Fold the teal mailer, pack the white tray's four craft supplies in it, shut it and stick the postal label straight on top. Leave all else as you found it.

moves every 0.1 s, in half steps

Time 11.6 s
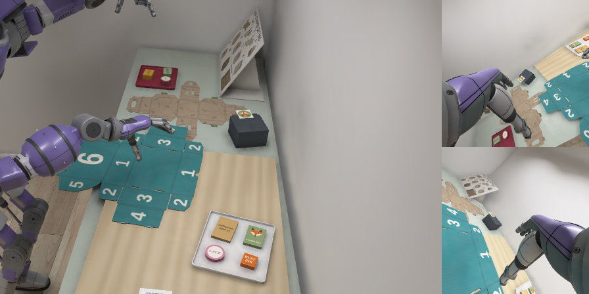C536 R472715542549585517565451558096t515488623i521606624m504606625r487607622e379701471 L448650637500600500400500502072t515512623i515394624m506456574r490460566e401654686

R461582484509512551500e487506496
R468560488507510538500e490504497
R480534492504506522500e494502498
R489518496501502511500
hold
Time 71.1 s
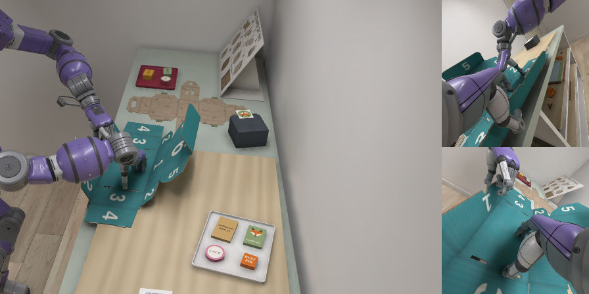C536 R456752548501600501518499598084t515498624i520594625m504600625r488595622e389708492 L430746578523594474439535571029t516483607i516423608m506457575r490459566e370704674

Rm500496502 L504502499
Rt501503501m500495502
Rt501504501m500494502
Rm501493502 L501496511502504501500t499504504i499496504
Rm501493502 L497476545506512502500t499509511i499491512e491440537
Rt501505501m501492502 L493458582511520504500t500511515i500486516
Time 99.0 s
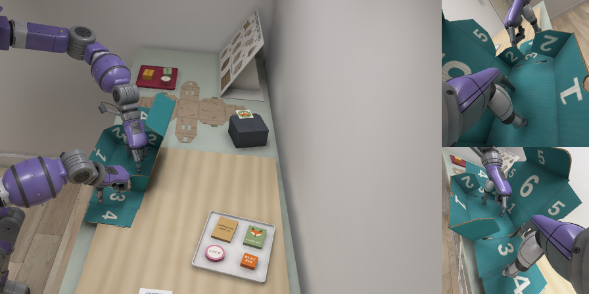C536 R449746523501599516576488564054t515499625i515593626m506544575r490540566e366708464 L456752569500600500451500587047t515495625i515409626m506456573r490460564e400686646

R518486535486478498500
R523486534486476498500
R536494540490472499500i501501500
R550502547494466498500i501502499
R559512547499468497500
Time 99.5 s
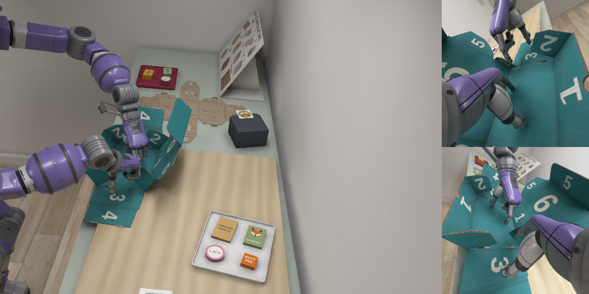C536 R456743532501600507558494581054t515499625i515592626m506544575r490540566e379706475 L456752569500600500451500587047t515495625i515409626m506456573r490460564e400686646

R556520536501476498500i500503499
R549526524
R536522513i500503500
R495500494498506499500
R458474474498512499500
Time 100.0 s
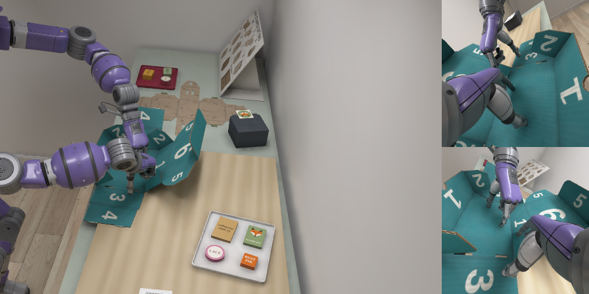C536 R464747538500600507550494586055t515499625i516596625m506544575r490540566e387705485 L456752569500600500451500587047t515495625i515409626m506456573r490460564e400686646

R449472463500518500500
R463484465503522503500e457496443
R473494471503522503500i500499500
R478496470503522503500 L497528510
R483502467508522502500 L495508509
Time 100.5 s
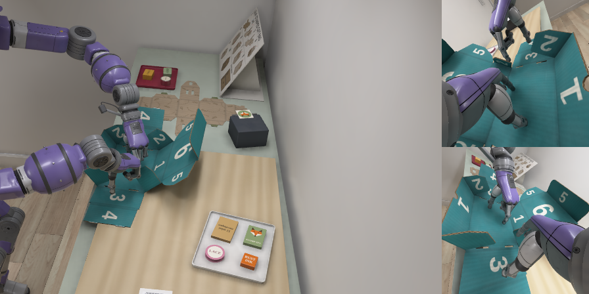C536 R454742529501600508565493576055t515499625i516595625m506544575r490540566e376705471 L456752569500600500451500587047t515495625i515409626m506456573r490460564e400686646

R490506464511524504500 L495484509
R495510463514524502500 L498458506
R496502467514522502500 L499438504t500502500i500499500m500500501r500500502
R498466485 L494438506501502498500
R506430506504502499500 L489446509501504498500r500500501e497466518
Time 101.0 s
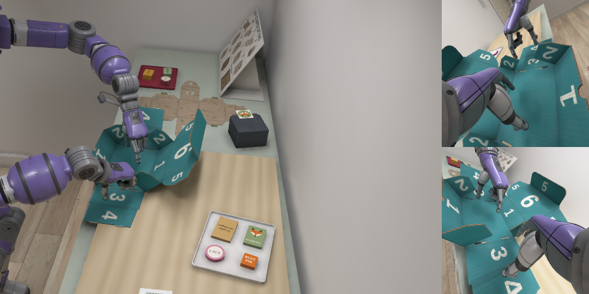C536 R452741522502598518577487562055t515499625i516595625m506544575r490540566e369706464 L455742570500600501451499587055t515501625i515406626m506457574r490460566e399682649

R512436514503486497500 L487452515501506496500
R508468513504472493500 L484460518503508497500
R507486511505464491500 L480466519502512492500
R508492513505464491500 L476472522503516490500
R510494516503464490500 L473476527504518489500
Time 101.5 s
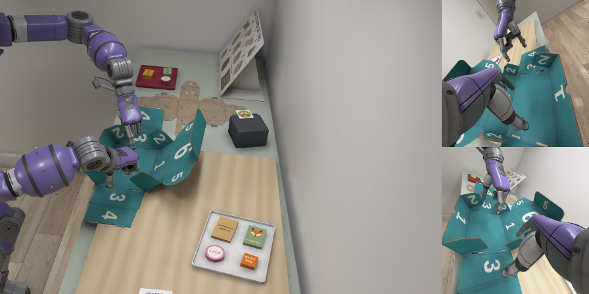C536 R455731525503597522561481577055t515499625i516595625m506544575r490540566e374703468 L450731575506600503459500591055t515501625i515406626m506456574r490460566e396676656

R511494518504464489500 L470476528504516489500
R512494516505464489500 L470478528504516489500
R512496516505464491500 L470480530504518489500
R511498518503464490500 L470482530504518489500
R513498519503464490500 L470482530504516489500
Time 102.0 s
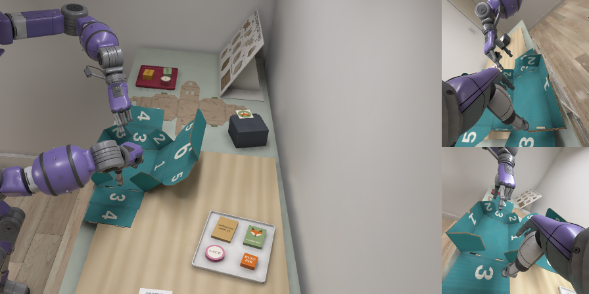C536 R458729530504596527532473591055t515499625i516595625m506544575r490540566e382703476 L443725583518598504473501596055t515501625i515406626m506456574r490460566e389673666

R513498519505464491500 L470480530504516489500
R511498518505466491500 L471482527504516489500
R507498513502478492500 L480488519
L494496506501504498500
R501500498 L500500500
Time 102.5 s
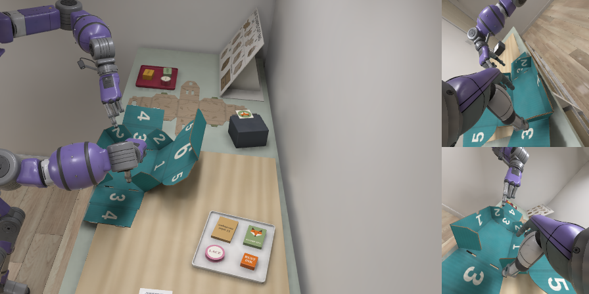C536 R460728533504595531509469595055t515499625i516595625m506544575r490540566e389700484 L438722588526596504483500599055t515501625i515406626m506457574r490460566e384672672

hold
hold
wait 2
R500502500
L501500503
hold
